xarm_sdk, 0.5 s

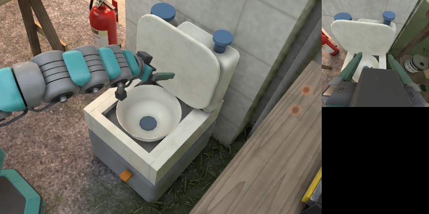R 705 252 763, 56 55 -63, 71 -71 1, 80. Camera 614 -363 1447, 10 56 -82, 99 -8 7
arm.set_servo_cartesian([705.0, 251.8, 762.5, 179.3, -51.2, 45.4])
arm.set_gripper_position(848)

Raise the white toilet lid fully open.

arm.set_servo_cartesian([703.0, 250.1, 763.9, 179.5, -51.1, 45.5])
